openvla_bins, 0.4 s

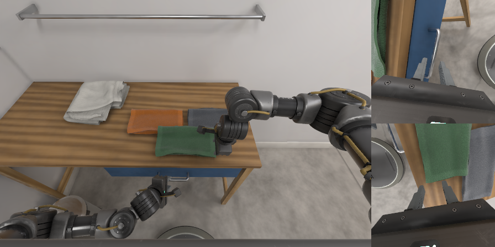R 126 95 697, -7 41 91, 0 -91 41, 44. L -76 262 747, 26 0 97, -1 100 0, 31. Base. Head 0 52. Camera 1521, 0 -61 -79

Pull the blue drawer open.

128 128 128 128 128 128 102 133 128 148 128 129 127 71 128 128 128 128 128
